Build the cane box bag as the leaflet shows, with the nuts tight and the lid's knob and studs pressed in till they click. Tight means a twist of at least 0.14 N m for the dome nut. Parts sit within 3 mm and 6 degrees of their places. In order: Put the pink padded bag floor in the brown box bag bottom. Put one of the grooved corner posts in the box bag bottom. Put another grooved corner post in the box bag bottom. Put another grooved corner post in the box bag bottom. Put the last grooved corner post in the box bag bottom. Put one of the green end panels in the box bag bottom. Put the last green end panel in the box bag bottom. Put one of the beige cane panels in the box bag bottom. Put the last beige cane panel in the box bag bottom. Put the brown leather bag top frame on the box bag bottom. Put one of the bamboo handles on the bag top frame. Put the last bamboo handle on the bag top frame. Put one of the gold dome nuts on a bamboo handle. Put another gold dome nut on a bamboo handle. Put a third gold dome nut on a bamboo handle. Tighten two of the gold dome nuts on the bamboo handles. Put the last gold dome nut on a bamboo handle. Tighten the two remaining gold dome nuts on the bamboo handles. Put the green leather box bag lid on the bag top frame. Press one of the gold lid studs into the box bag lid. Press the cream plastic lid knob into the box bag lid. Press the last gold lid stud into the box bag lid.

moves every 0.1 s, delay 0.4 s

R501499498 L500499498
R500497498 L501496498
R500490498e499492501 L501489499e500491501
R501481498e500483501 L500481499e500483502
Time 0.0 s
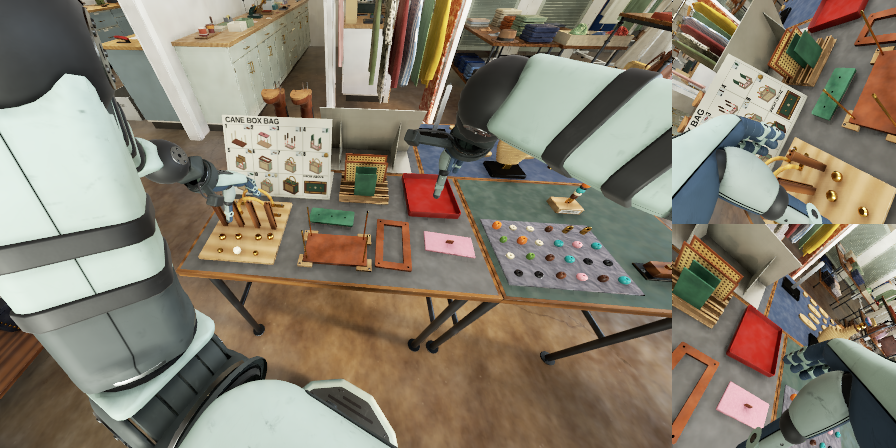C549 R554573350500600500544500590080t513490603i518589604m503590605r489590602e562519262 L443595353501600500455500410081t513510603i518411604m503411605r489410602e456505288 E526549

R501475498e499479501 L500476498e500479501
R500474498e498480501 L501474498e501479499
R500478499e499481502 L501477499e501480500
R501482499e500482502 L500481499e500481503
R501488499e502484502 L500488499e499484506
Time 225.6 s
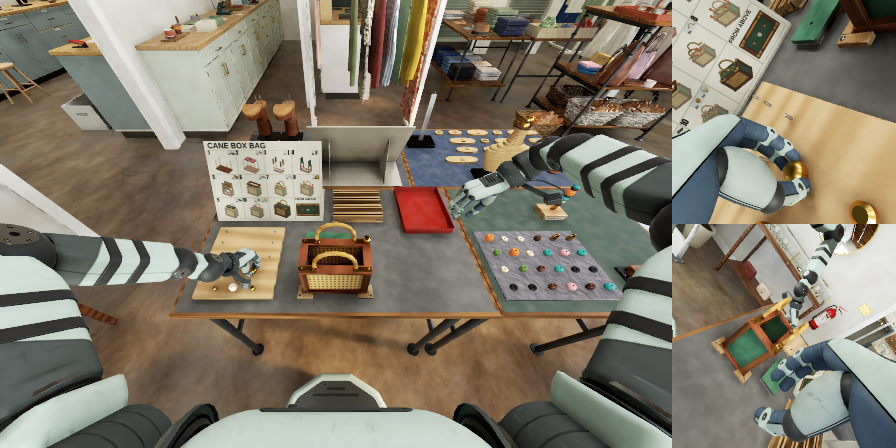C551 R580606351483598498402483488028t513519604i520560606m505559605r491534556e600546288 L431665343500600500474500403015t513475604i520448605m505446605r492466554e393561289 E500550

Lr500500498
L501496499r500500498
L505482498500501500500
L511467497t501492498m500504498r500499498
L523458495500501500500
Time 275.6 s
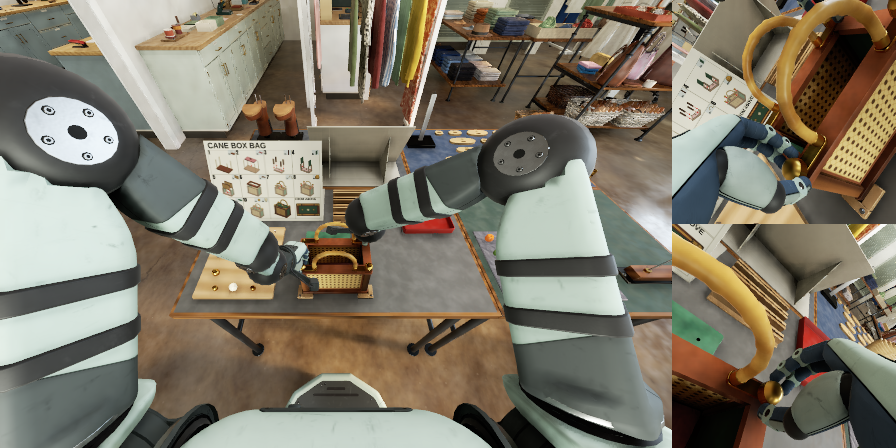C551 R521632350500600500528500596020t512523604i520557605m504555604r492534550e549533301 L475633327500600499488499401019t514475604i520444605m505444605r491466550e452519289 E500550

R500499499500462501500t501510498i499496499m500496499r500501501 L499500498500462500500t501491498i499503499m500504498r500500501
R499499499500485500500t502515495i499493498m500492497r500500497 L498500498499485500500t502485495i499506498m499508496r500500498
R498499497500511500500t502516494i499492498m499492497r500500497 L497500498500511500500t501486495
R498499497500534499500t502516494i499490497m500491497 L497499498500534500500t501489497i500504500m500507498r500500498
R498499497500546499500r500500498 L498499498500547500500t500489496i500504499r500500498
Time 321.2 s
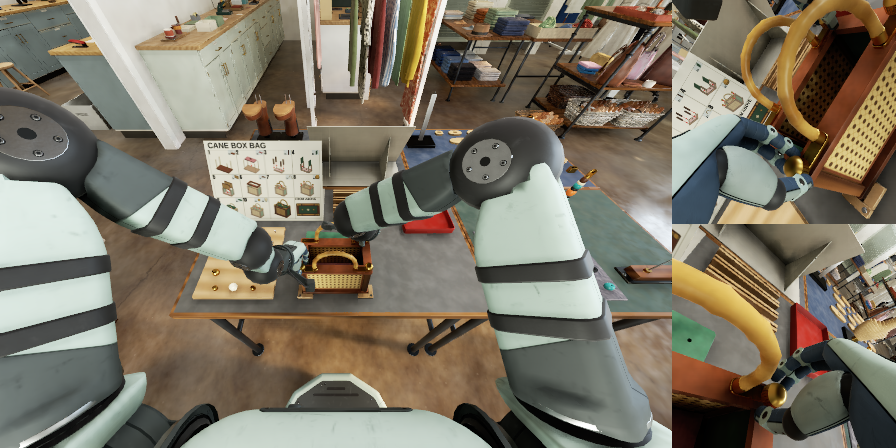C551 R520633350500600499547500588026t513520605i520559605m506558605r491533556e541534300 L475633327500600500478500403015t516475605i521445606m505449605r492465548e435525294 E500550

R501499498500456501500 L502499498501455500500t497499500i499504500m501501501r500501507
R499499499500471500500 L500499498501470500500t497495500i499506500r500501506
R498499500500489500500 L499500499500489500500t498495500i500507500m500499500
R497499499 Lt500495500i500502499m500499499
L498500498500501500500t500496500
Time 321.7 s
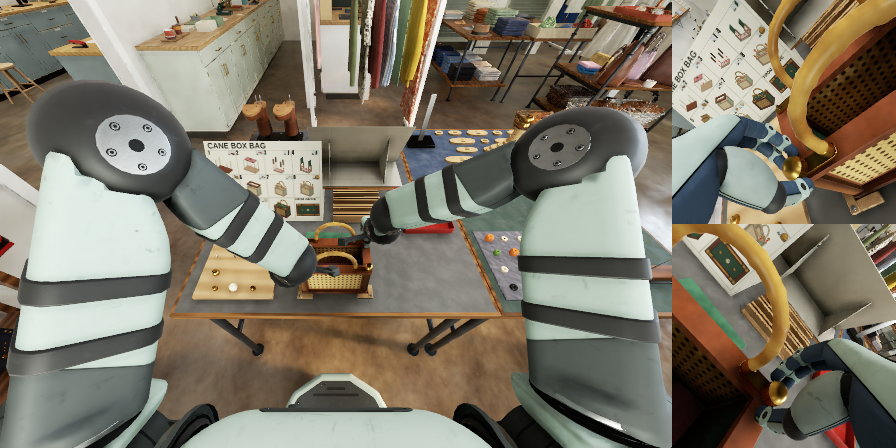C551 R520633350500600499493501600026t513520605i520559605m506558605r491533556e557531300 L475633327500600499532499405024t515479604i521441605m505444605r492465550e459524293 E500550

R500499498500501500500 Lt500498499i499503499m500502499
L500499499500501500500t501489496i498508498m500507498r500500498
R500500499500501500500 L499499499500501500500t501482493i498513497m499511497
R499500499500503500500 L499499499500503500500t502481493i498513496m500510497r500500497
R498499499500514500500 L499499499500514500500t501486495i499510497m500506498
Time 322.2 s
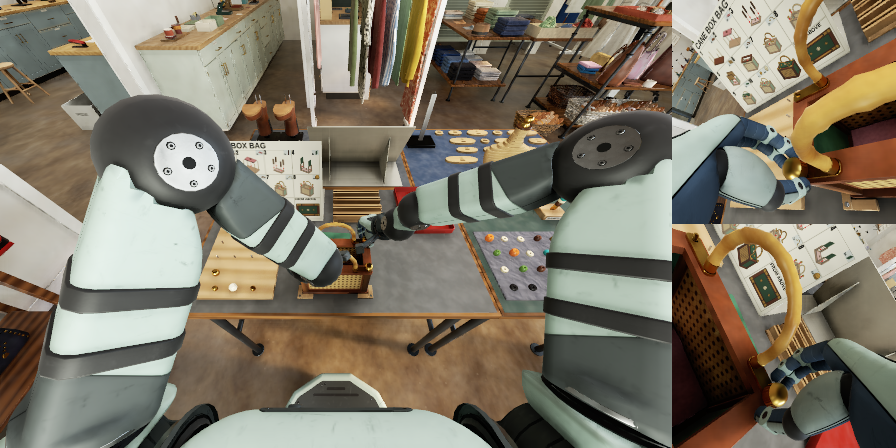C551 R520633350500600499467501594025t513520605i520559605m506558605r491533556e566531298 L476633326500600500556500417018t513474605i521445605m505443605r492466555e466526292 E500550

R498499499501528500500 L499499499500528500500r500500498e475496504
R498499500501535499500 L498499499500535499500r500500498
R497499500500536499500 L497500499500536499500t499486495r500500498
R498499500500536500500 L497500500500535500500t497484494i498511497m500506498r500500498
R499499500501534500500 L497500500500534500500t496482493i497511496m500508497r500500498
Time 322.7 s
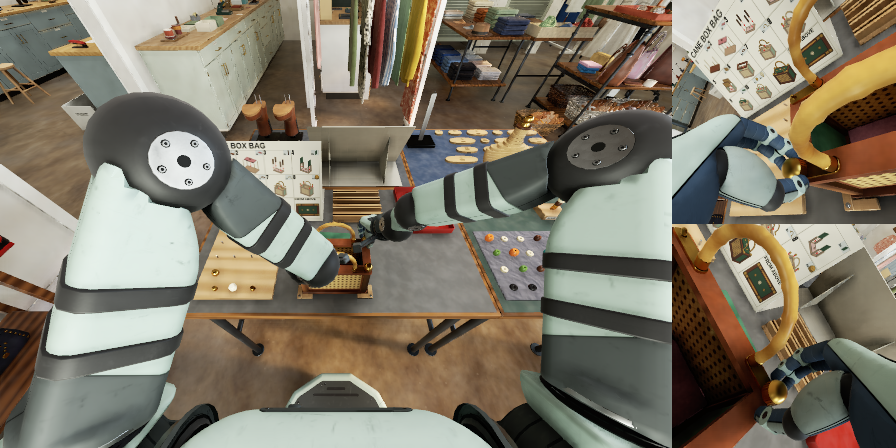C551 R520633350500600499477501597025t513520605i520559605m506558605r491533556e562531299 L475633327499600499547500412014t513473604i520447605m505446605r492466553e464525292 E500550

R500499500501522499500 L498500500500522500500t496480492i497512496r500499498
R500499499500509499500 L499499500500508500500r500499498
R502499499500502500500
Lr500499499
hold
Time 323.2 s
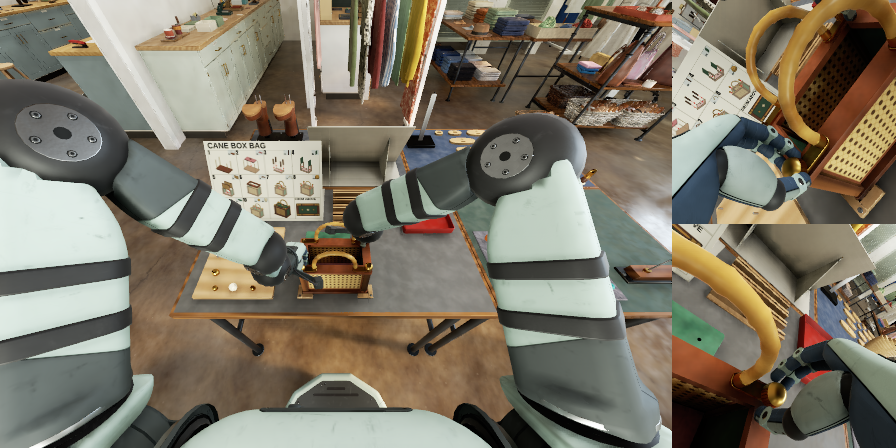C551 R520633350499600500542501591025t513520605i520559605m506558605r491533556e542533301 L475633327500600499483499401013t516472604i521447605m505447604r492466550e439524294 E500550

Lt496480491r500499499
Lt497484494i498511497m500505498
R500499499500499500500 Lt498494498i499504499m500502499
Lt500501500i500500499m500499500r500501501
R500500499500498500500 L500500499500498500500i500499500
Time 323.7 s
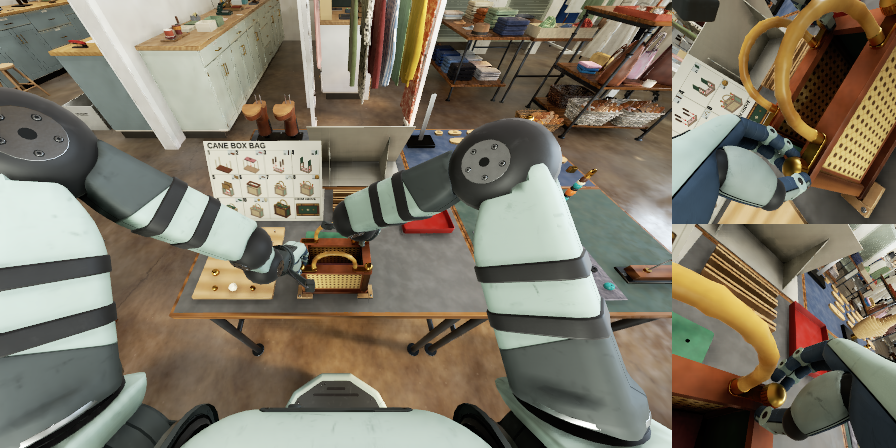C551 R520633350500600500549500587025t513520605i520559605m506558605r491533556e540534301 L475633327500600499477499403012t516472604i520446605m505448604r492465548e435525294 E500550

R500500499500495500500 L500500499500495500500t500501500
R501499498500484500500 L501499498500484500500i500499500m500498500
R502499498500470500500 L501499498500471500500t500502500i500498500m500497500
R503500498500462501500e542495499 L503499498501463501500t499503500i499497500m500497500
R503500497500458501500 L504499498501457501500t499503500
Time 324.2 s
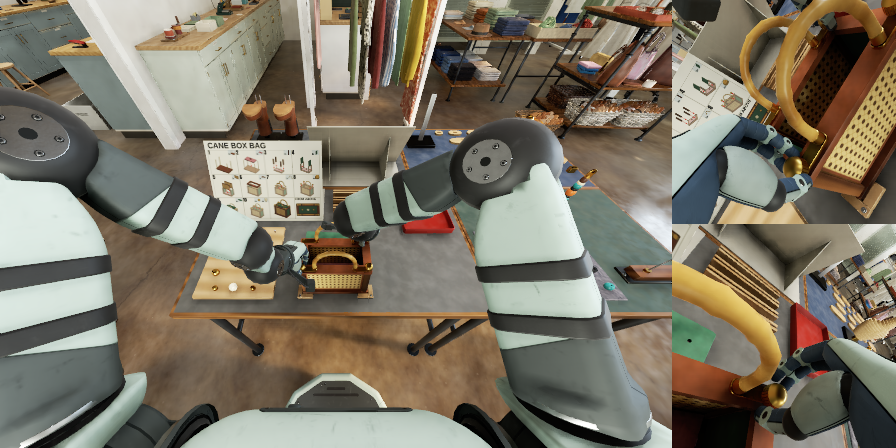C551 R520633350500600499547500588025t513520605i520559605m506558605r491533556e541534301 L475633327500600499478500403016t516474604i521445605m505447604r492465548e436525294 E500550

R502499498500456501500 L503499498500455500500t497500501i499503500m501500501r500501507
R500499499500470501500 L501500498500470500500t497496501i500507500m501503501
L499500499500489500500t498496500m501499500
Lt499494500i500502500m500499500
Lt500495499i499504499m500503499
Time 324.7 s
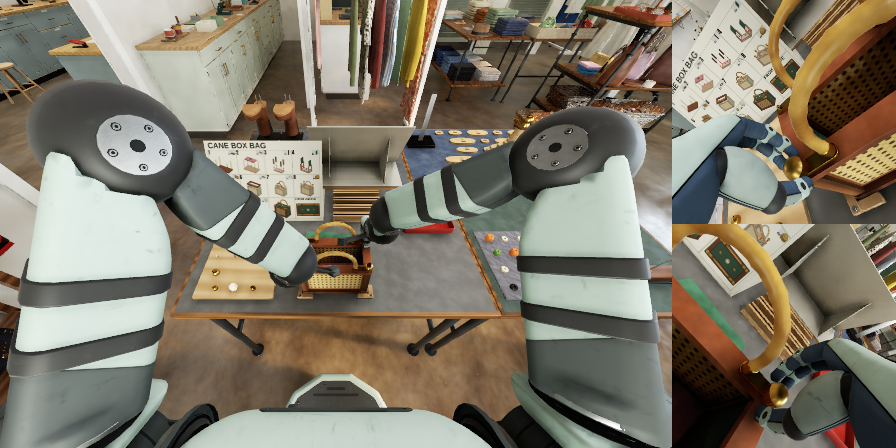C551 R520633350500600500493501600025t513520605i520559605m506558605r491533556e557531299 L475633327500600500532500405022t516477604i520441606m505444604r492465548e460524292 E500550

R500499498500501500500 L499499498501501500500t501487496i499507497m499507498r500500498
Lt501480492i498512496m499511496
L499500499500501500500t502477490i498514495m499511496
R498499499500502500500 L499499499500503500500t501484494i498510497m500508497r500500498
R498499500500515500500 L498499499500514500500t501485495i499509497m500507498r500500498e487498504
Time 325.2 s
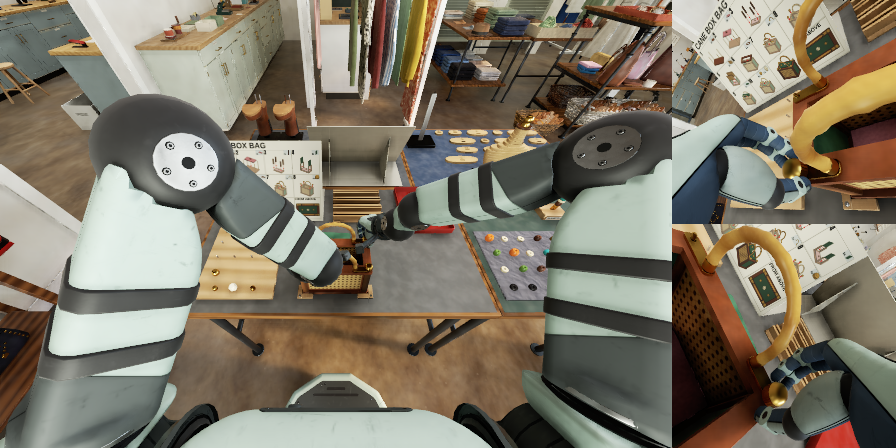C551 R520633350500600500468500595025t513520605i520559605m506558605r491533556e566531298 L476633327500600499556499417017t513474605i520446606m506443605r492466555e466526292 E500550

R498499500500528500500 L498499500500528500500t500486495r500500498
R497499499500534499500 L497499500500535499500r500500498
R498499499500536499500 L497499500500536499500t499484494i498509497m500506497r500500498
R498499500501537499500 L497500500500536500500t497481492i498510496m500506497r500500498
R499499501501535499500 L497500500500534501500t495479491i498511496m500507496r500499498
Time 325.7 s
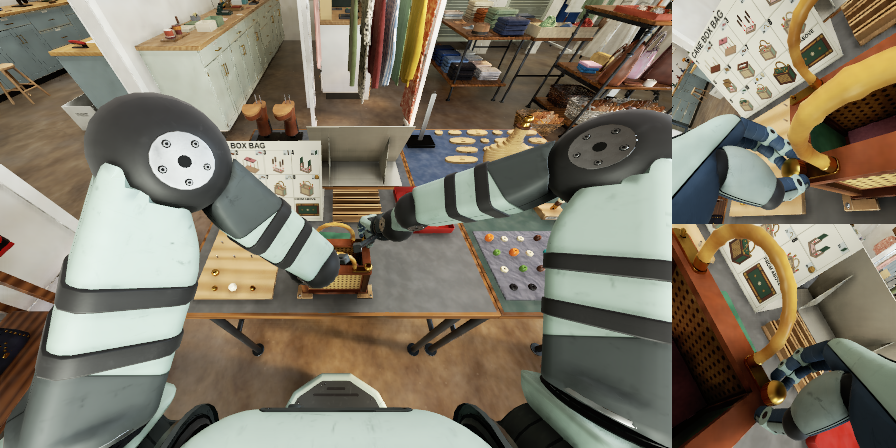C551 R520633350499600499478500597025t513520605i520559605m506558605r491533556e562531299 L475633327499600500547500412013t514472604i520447605m505446605r492466552e463525292 E500550

R499499500501523500500 L497499500500522500500t493479491m501508497r500499498
R499499499500508500500 L497499500500509500500t491480491
Lt489481492m501507497r500499499
hold
R500500499 Lt487481492r500499499
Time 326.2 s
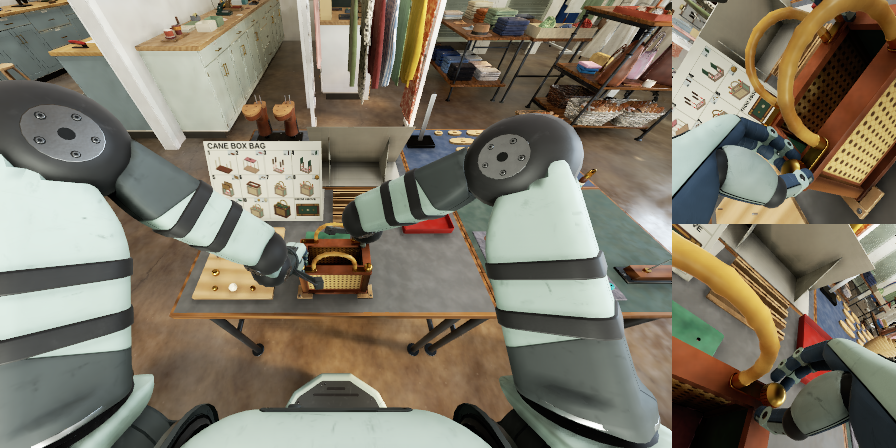C551 R520633351500600500542500591025t513520605i520559605m506558605r491533556e542533301 L475634327500600499484499401010t520471604i520448605m504448604r492466549e440524294 E500550

Lt486481491
hold
hold
Lt487481491i498508497m500509496
R498500500
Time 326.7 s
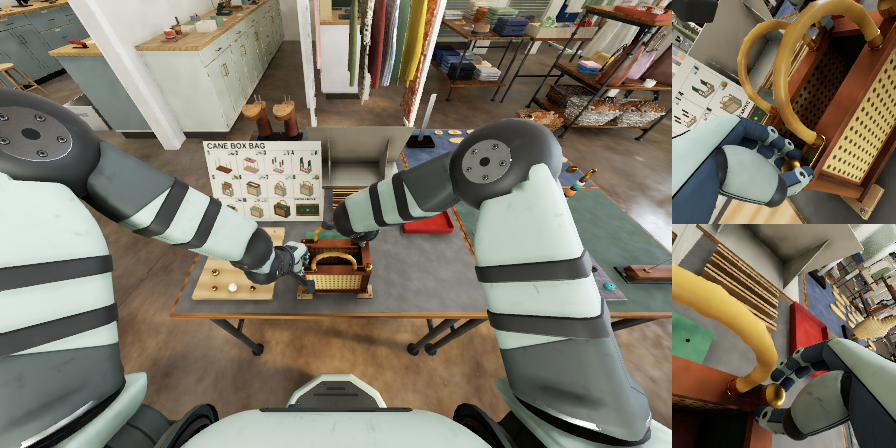C551 R520633350500600500548501588025t513520605i520559605m506558605r491533556e540534301 L475633327500600500476500403009t520470604i520450605m505447604r492464547e435525294 E500550

hold
hold
L499500499500500500500
R499500499
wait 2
L495499500t494484493m500509496
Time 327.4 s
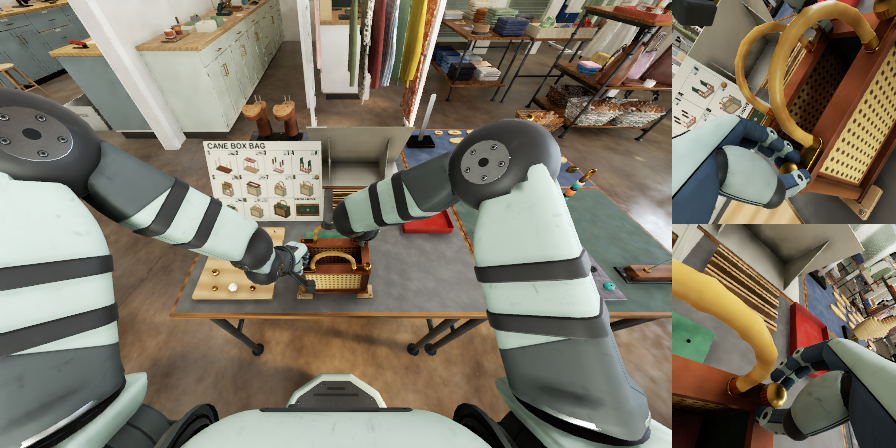C551 R519633351500600499548501588025t512520604i520559605m506558605r491533556e540534301 L475633327500600500476500403010t518470603i519450605m505446604r492464547e435525294 E500550

R499499499500499500500 L494499501500499501500t495493497i500503499m500504498
R499499499500498500500 L494500501500497501500t499500500i500499500m499500500
R500500499500495500500 L495500501500494501500t499500500m500499500
R500500498500482500500 L496499500500482501500t499500500m500499500
R500500498500469500500 L498499499500469500500t497500500i500499500m500499500
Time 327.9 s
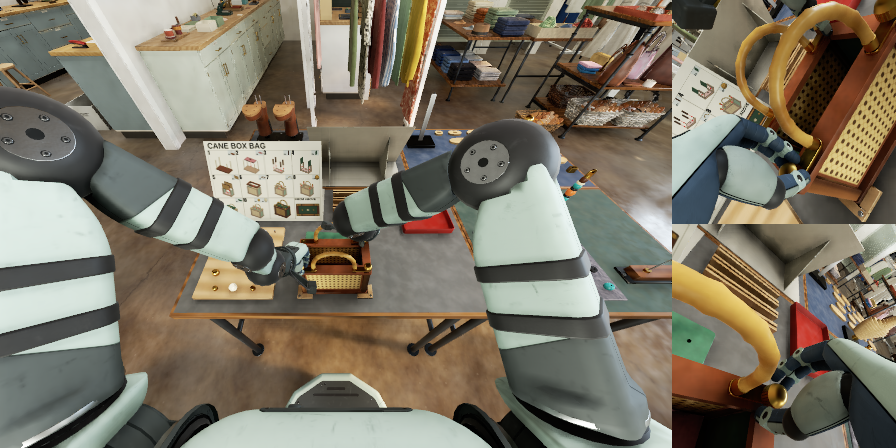C551 R520633351500600500548501588025t513520605i520559605m506558605r491533556e540534301 L476633327501600500476500403010t517470603i519450605m506446604r492464547e435525294 E500550

R501500498500462500500 L500499498500462500500t497499499i499500499m500498500
R502500498500457501500 L502499498500456500500t498501499i499499499m500496500
R501499498500457501500 L502499499500456501500t495500500i501500500m500501501r500502509
R501499499500472501500 L501500499501472501500t496501500i501498500m500504500
R499499499 Lt497502501
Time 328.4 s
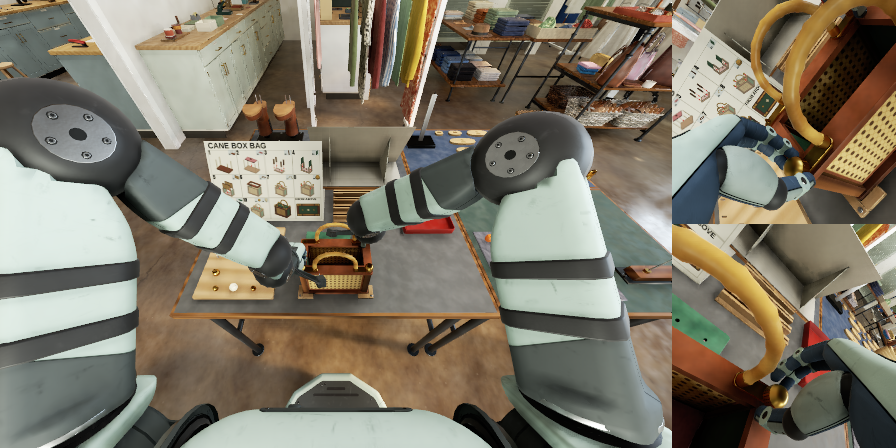C551 R520633350500600499523501597025t513520605i520559605m506558605r491533556e548532300 L475634327500600499502499400017t518475604i519445605m505445605r492464547e449523293 E500550

R497499498500499500500 Lt499497499i500501500m500501499
Lt501488497i499506499m500505498r500500499
R499499499500501500500 L500499498t502479493i499510498m499508497r500500497
L501499499500501500500t502478492i499511497m499509496
R501500499500501500500 Lt502479492i499512497m499509497r500500498
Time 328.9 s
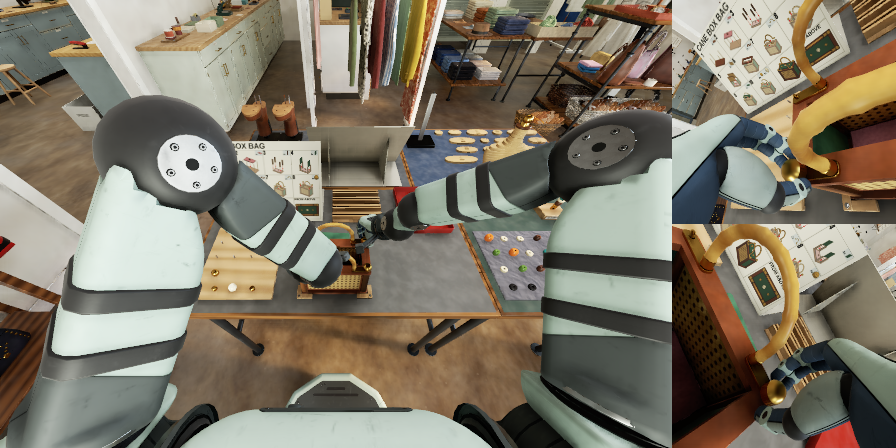C551 R520633350500600499467500594025t513520605i520559605m506558605r491533556e563531298 L475634327499600500556500417020t513476604i520443605m505445605r492466555e465526291 E500550

R500500499500504500500 L499499499500503500500i498512496m500510496r500500498
R499499499500516500500 L499499499500516500500r500500498
R498499499500529499500 L499499500500529500500r500500498
R497498500501535499500 L498499500500535499500
R498499500501536499500 L498499500500536499500t498479492m501507497r500500498e450498508
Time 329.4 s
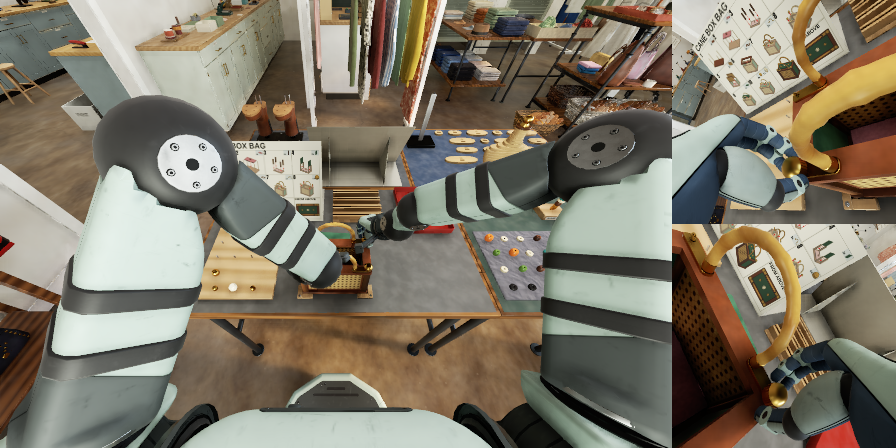C551 R520633350500600500468500595025t513520605i520559605m506558605r491533556e564531299 L475634327500600500555500417013t513472604i520446605m504447604r492466553e466526292 E500550

R499499500500536500500 L499499500500536500500t495479491i499513496
R500499500500534500500 L500499500500534500500t497483493i499512496m500503498r500499498
R500499500501521500500 L501499500500521500500t497486495i499511497m500501500r500499498
R501500499 Lt502487495i499511496m500501499
Lt506486495i499510497m500502499r500499499
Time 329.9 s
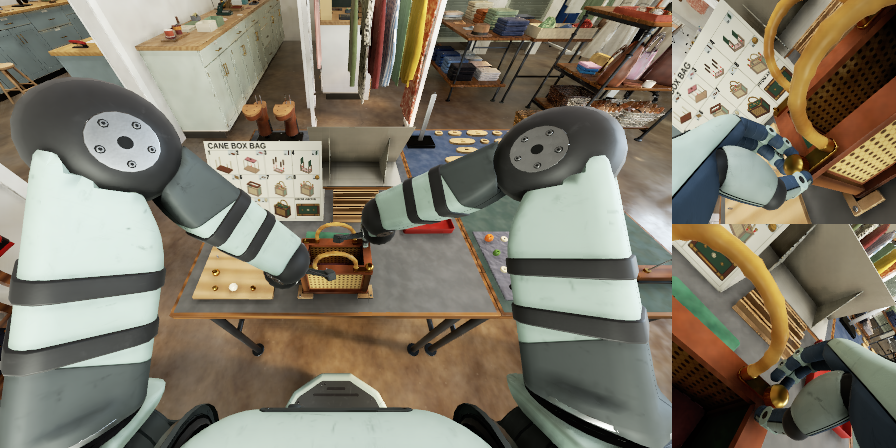C551 R520633350500600500518500598025t513520605i520559605m506558605r491533556e549531300 L475634327500600500509500400012t516472604i519445605m505450604r492466550e452524294 E500550

R504499498500500500500 Lt506488495m500503498r500499499
Lt507487495i498510497m500505498
hold
Lt507488495i498510497m499506498
Li499510497
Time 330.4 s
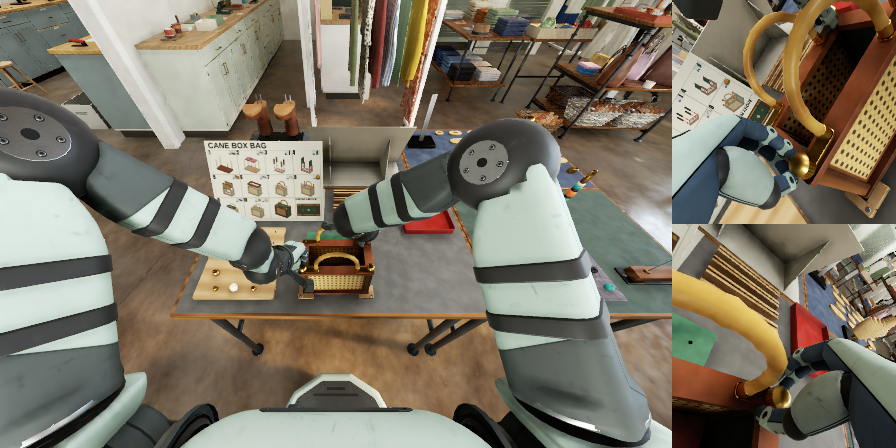C551 R520634350499600500549500587025t513520605i520559605m506558605r491533556e541534300 L475634327500600500477500403000t508463601i520449604m505453602r492465548e436525294 E500550

Lm499506498
R504499498 Lt506490496i499509497
Lt506491497i499508498m500505499
Lt504496499i499504499m500505499
Lt503499501i500502500m500504499
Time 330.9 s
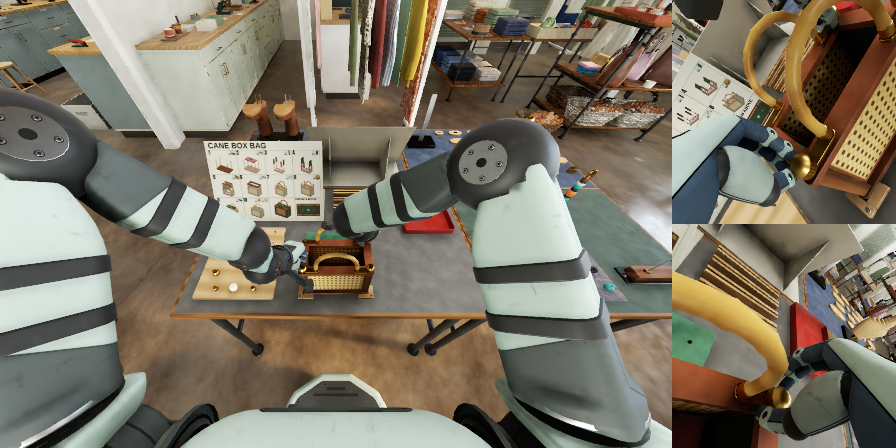C551 R520633350500600500549500587025t513520605i520559605m506558605r491533556e540534300 L475634327500600500477500403000t508461600i519450604m505453603r492464547e435525294 E500550

Lt503502502m501503499
Rm500501500 Lt503503502i500501500m500502499
L503500496t503507502i500498500m500499499r500501502
R502500499 L504501496t502515503i500492501m500494500r500502505
L504501495t502521504i501488501m501490501r500501505
R503500498 L504501495t503522504i500490501r500501505
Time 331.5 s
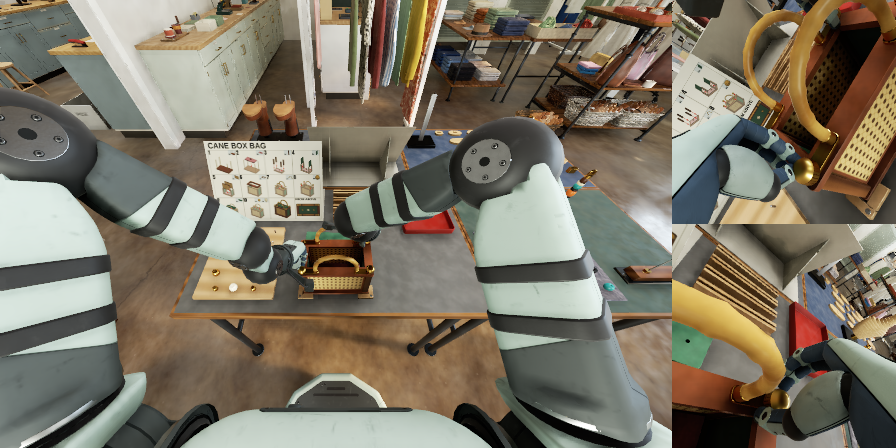C551 R521633350500600500549500587026t513520605i520559605m506558605r491533556e541534300 L475633328500600500477501403000t510458601i520454604m505452605r492464547e435525294 E500550

L504501494499501501500t504524504i500494500r500501505
Lt506525504
Rt501505499 Lt507526503r500500502
Rt501507499 Lt508527503
Rt502509499 Lt509528503
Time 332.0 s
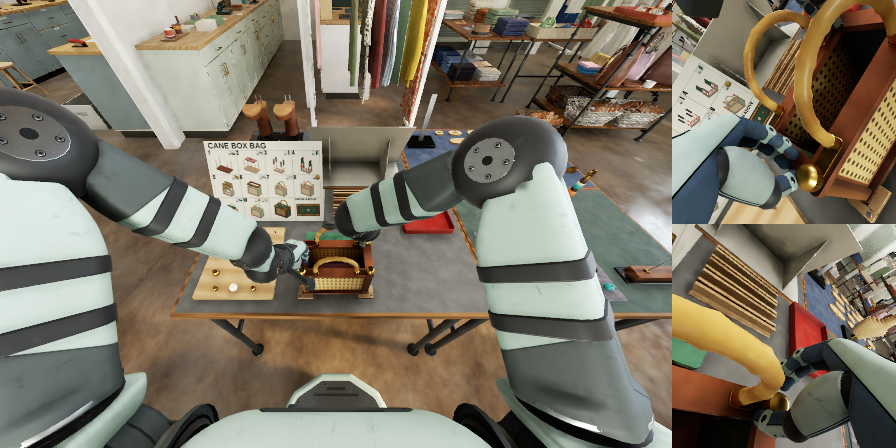C551 R521633350500600500549501587030t512517605i520559605m506559605r491533556e541533300 L475633328501600501477501403010t509465601i520443606m506443605r492466553e436525294 E500550

Rt503511499 Lt510528502
Rt504512499 Lt510529502
Rt505513498 Lt511529502
Rt506515498 Lt511530501
R503505500t506516498 Lt511530501
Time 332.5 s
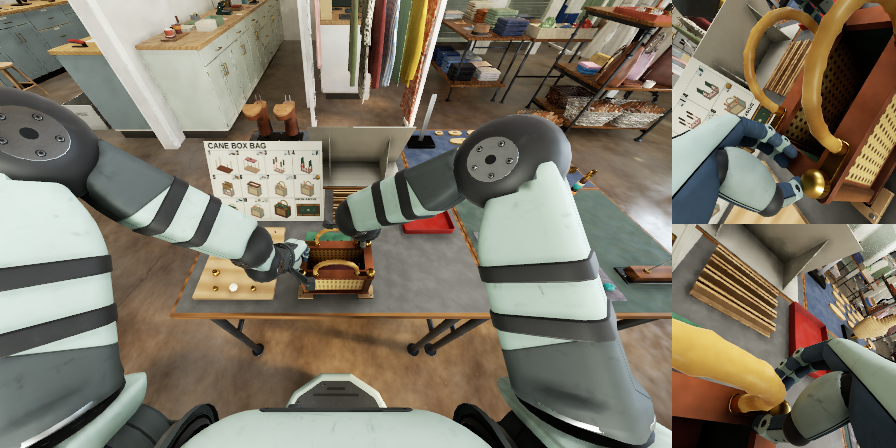C551 R521632350499600499549501587033t510514605i520559605m506559605r491533556e541533300 L475633329500600502476502403019t510473602i520441605m506442606r492466555e436525294 E500550

Rt507518498 Lt511530500
R503505500501497499500t505509499 L503504490498497500500t506518502
R503505500501484500500t504511499i500498500m500497500r500500499e514502503 L503504489498484500500t503508501i500501500m500501499
R503505500502470500500t504518497i499494499m499493498r500500498e528499502 L503504489497470500500t502499500i500503500m499504499r500500499
R504505499501462500500t504526493i499490497m499490496r500500497 L505503491498461500500t502506501i501500500m500499500
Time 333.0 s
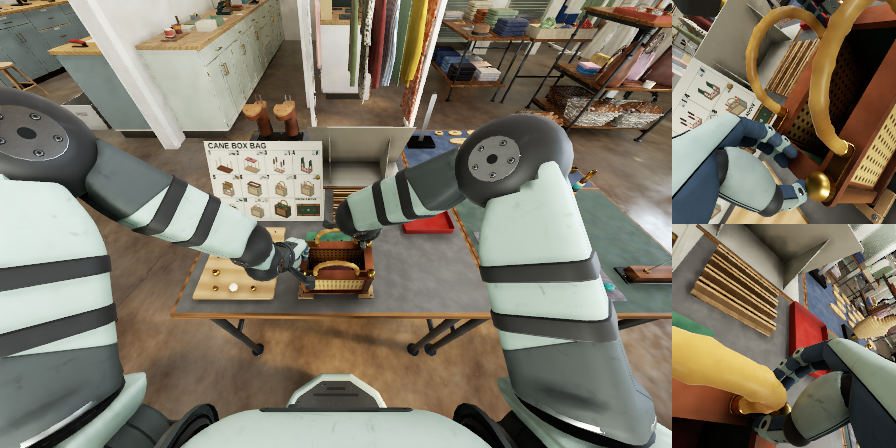C551 R521632350499600499548502587033t509513605i520559605m506559605r491533556e542533300 L475632329500600502476502403023t511477603i520441605m506442606r492466555e436525294 E500550

R504503499501456501500t499501500i500502500m500502500r500500499 L507501495500455500500t506507502i500499500m500499500r500500501
R502500498501453501500t499493502r500500502 L503499498501453501500t502502501i500501500m500501500r500500501
R500499499501469500500t498491502i500505501m501505502 L500500498500468501500t501496500i500505500m500505500
Rt499495501i500502501 Lt500495500i500505500
R496499499t500499500m500500501 Lt500495500i500505500m500499500
